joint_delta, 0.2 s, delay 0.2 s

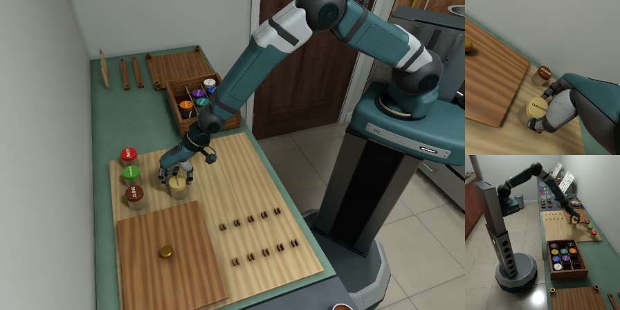R joints 47 53 91 -2 5, 509 -463 72, 4 3 -100, 63 -78 0, 31, tips 15 14 125, 15 77 126, 6 43 74. Torso joints 750. Base. Camera 921 7 767, -60 -40 -70, -56 83 1

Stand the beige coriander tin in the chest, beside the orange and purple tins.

R501437517546499484t501506499i501494499m500500494 B500500500
